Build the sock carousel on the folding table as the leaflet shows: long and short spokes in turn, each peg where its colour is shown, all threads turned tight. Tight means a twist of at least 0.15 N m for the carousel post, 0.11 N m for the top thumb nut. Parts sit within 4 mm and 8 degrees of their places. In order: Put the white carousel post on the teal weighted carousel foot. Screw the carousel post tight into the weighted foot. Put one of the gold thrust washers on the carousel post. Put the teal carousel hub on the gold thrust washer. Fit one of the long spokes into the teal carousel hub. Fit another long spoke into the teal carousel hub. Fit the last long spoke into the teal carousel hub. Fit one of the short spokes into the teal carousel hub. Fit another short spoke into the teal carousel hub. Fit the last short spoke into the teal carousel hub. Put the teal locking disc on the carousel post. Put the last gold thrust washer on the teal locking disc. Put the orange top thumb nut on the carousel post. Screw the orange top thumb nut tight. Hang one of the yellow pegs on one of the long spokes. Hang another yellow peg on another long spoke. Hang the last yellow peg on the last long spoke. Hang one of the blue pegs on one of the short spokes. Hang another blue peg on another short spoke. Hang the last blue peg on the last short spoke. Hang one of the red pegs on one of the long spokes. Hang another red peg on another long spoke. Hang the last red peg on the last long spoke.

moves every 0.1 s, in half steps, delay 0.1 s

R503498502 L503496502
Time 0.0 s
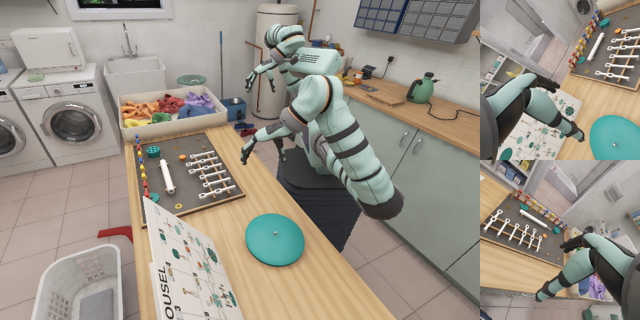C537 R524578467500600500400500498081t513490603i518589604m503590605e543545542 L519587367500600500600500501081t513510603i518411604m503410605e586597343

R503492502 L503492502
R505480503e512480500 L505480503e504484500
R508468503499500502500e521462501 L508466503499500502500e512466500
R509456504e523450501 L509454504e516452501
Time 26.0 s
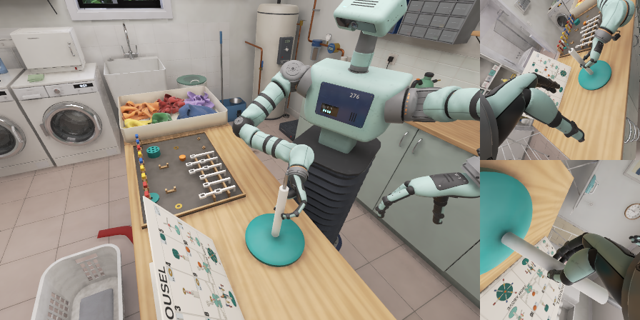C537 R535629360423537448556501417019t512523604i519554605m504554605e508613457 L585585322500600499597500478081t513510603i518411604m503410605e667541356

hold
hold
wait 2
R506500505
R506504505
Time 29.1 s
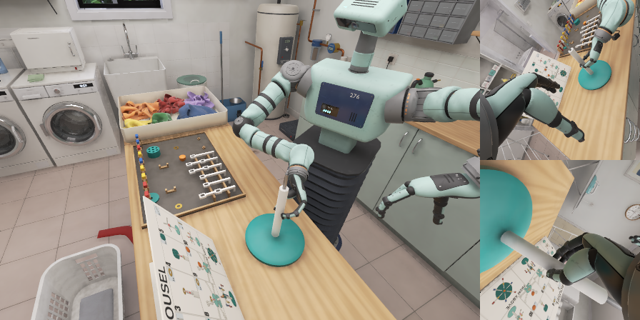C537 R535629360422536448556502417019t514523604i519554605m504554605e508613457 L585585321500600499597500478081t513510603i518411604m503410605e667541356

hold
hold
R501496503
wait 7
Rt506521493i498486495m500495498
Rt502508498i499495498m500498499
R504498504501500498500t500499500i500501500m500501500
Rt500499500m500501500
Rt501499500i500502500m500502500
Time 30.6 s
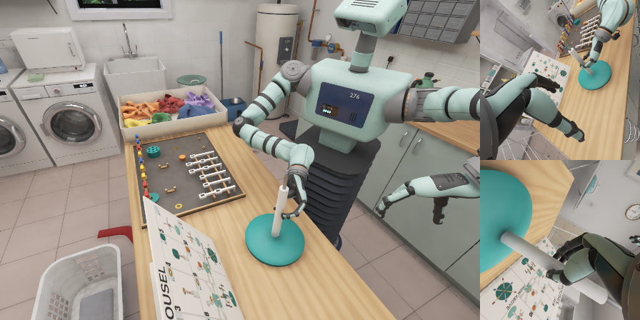C537 R535629360422537449556502417021t513521604i519555605m504555605e508613457 L585585321500600499597500478081t513510603i518411604m503410605e667541356

Rt501499500i500502500m500502500
Rt500496500i500505500m500505500
Rt500490500i500510500m500510500
Rt499487500i499515500m500515500
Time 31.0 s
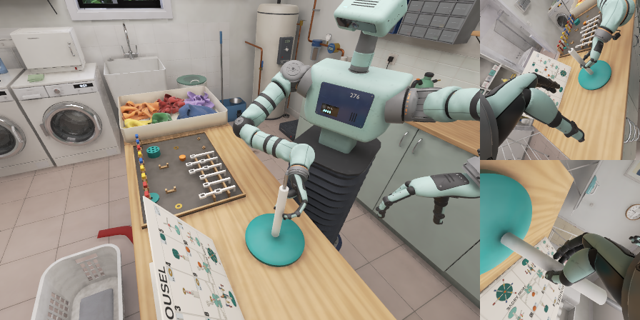C537 R535629360423537449556502417026t514519605i519557605m504558605e508614457 L585585321500600499597500478081t513510603i518411604m503410605e667541356

Rt499488500i499513500m500513500
Rt499493500
hold
hold
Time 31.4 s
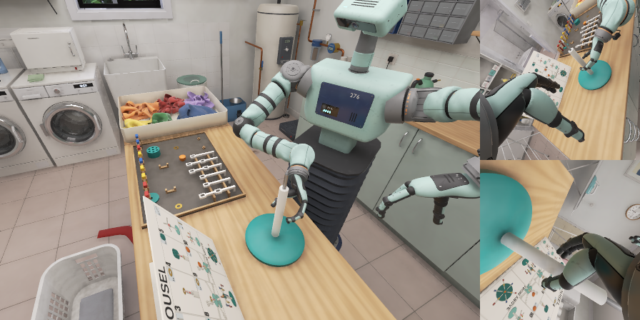C537 R535629360423537449556502417055t512505605i518573605m504573605e508614457 L585585321500600499597500478081t513510603i518411604m503410605e667541356

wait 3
R499494502
R499470502
R500442504501500498500
R498424504509500487500
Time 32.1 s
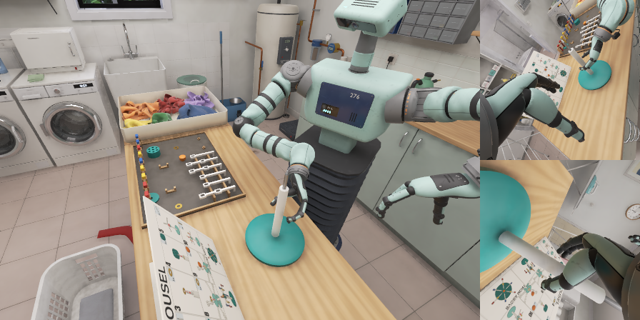C537 R535625360423537449556502417056t512505605i518573605m504574605e507612456 L585585321500600499597500478081t513510603i518411604m503410605e667541356

R496418500517502471500e487452473
R496434500525502459500
R496454500531500451500
R494466499534500446500
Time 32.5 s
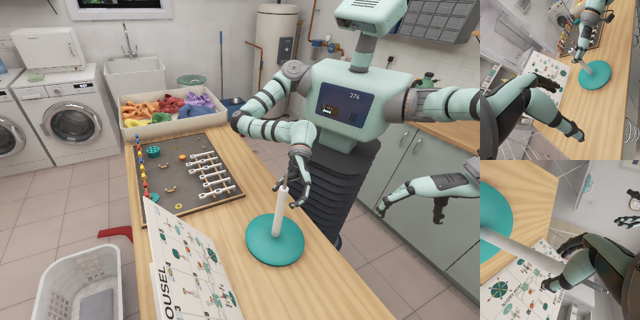C537 R535611360434562457556501417056t512505605i518573605m504574605e505602450 L585585321500600499597500478081t513510603i518411604m503410605e667541356

R493468501534500446500
R493470501534500446500
R494472499534500446500
R492472498535494448500
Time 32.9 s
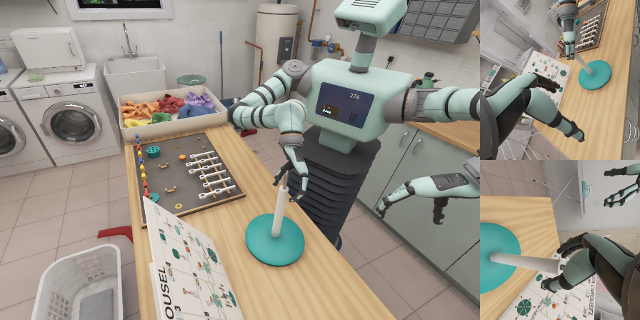C537 R534606359466592478556501417056t512505605i518573605m504574605e504592446 L585585321500600499597500478081t513510603i518411604m503410605e667541356

R492474498533484452500
R496478500525466463500
R498482504516450477500
R500486504509442491500
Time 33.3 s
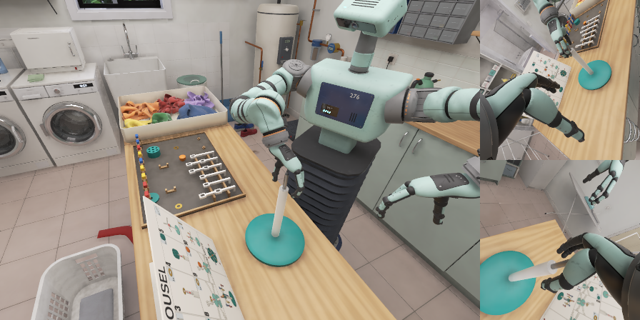C537 R534602359496600497568501426056t512505605i518573605m504574605e506586442 L585585321500600499597500478081t513510603i518411604m503410605e667541356

R501492503504438497500
R501494503500446500500
R502494505497458501500
R502494505500476500500
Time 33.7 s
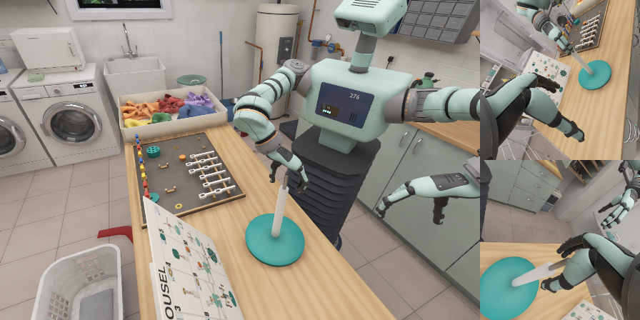C537 R534600359501600501593499462056t512505605i518573605m504574605e514579434 L585585321500600499597500478081t513510603i518411604m503410605e667541356

R500496504500492500500
hold
hold
hold
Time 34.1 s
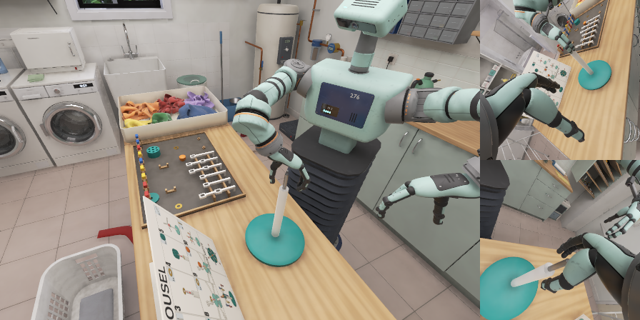C537 R534600359501600500596499473056t512505605i518573605m504574605e516577432 L585585321500600499597500478081t513510603i518411604m503410605e667541356

hold
R498508504501502503500t500504500i500495500m499495500
R497518505
R497520505t500504500i500495500m500495500
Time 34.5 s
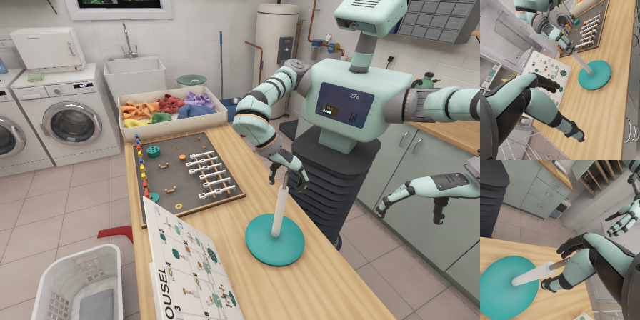C537 R534602359500600501596500472052t512506605i518571605m503571605e516577432 L585585321500600499597500478081t513510603i518411604m503410605e667541356

R497516505t500504500i500495500m500495500
R500510504t500504500i500495500m500495500
R500504504t500504500i500495500m500495500
Rt500504500i500495500m500495500
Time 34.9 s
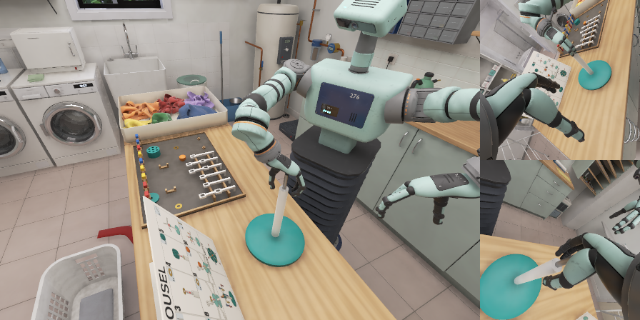C537 R533605359500600501596500472041t513511605i518565605m503565605e516580433 L585585321500600499597500478081t513510603i518411604m503410605e667541356

Rt500504500i500495500m500495500
Rt500504500i500495500m500495500
Rt500505500i500495500m500495500
Rt500505500i500495500m500495500
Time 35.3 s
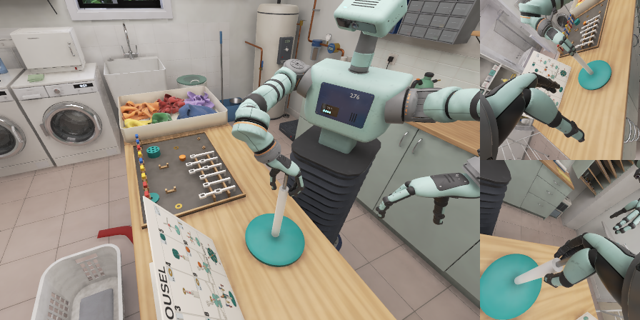C537 R533606359500600501596500472031t513515605i518559605m503559605e516580433 L585585321500600499597500478081t513510603i518411604m503410605e667541356

R501498503499502502500t500505500i500495500m500495500
R501498503499510502500t500505500i500499500m500495500
R500498504500524500500t500506500m500494500
R500498504500558500500t500506500m500499500
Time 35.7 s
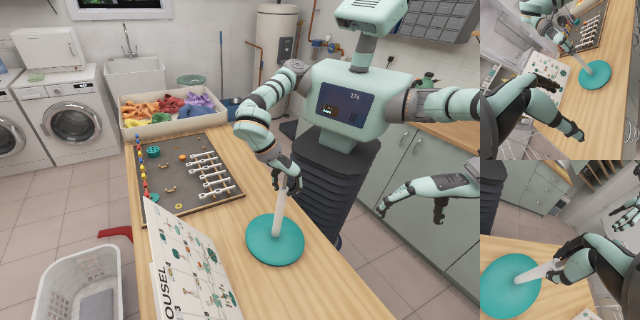C537 R534606359499600501593501463021t513521605i518556606m503554606e514582434 L585585321500600499597500478081t513510603i518411604m503410605e667541356

R497498505500592500500t501504499i500496499m500498499e454542551
R499498506498606499500t502510497i499491498m500496498
R502498505497608501500t503516495i499487496m500493497
R503496504497608501500t503516495i499486496m501492497e479496523
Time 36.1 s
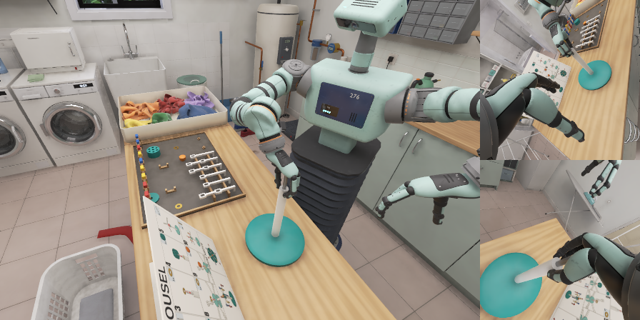C537 R533606359499600501552502414019t512523604i518555606m503554606e506588443 L584585321500600499597500478081t513510603i518411604m503410605e667541356

R501496503498608499500
R501496503498610499500
R501496503497610501500m500493497
R501496503499610502500
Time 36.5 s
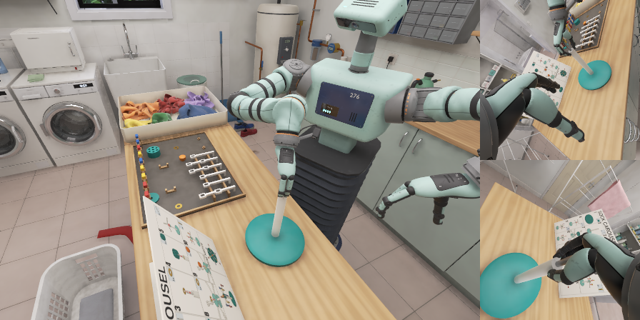C537 R533606359500600501462501408018t512523604i518554606m504553605e505581443 L585585321500600499597500478081t513510603i518411604m503410605e667541356

R501496503499610502500
R501496503499610502500
R501496503501608503500
R501498503501608503500e589406444
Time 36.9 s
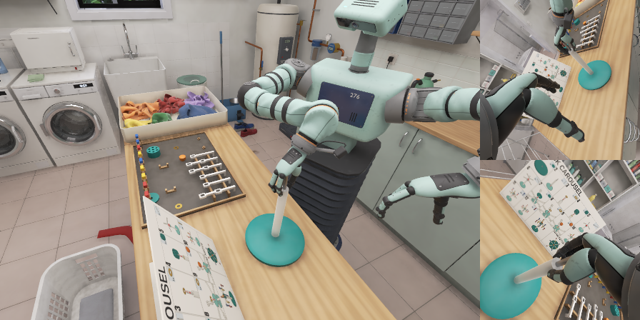C537 R533606359501600501410501456017t512523604i518554606m503553605e513572434 L585585321500600499597500478081t513510603i518411604m503410605e667541356

R501496503500602504500t504517495e602402453
R499492502498566504500
hold
hold
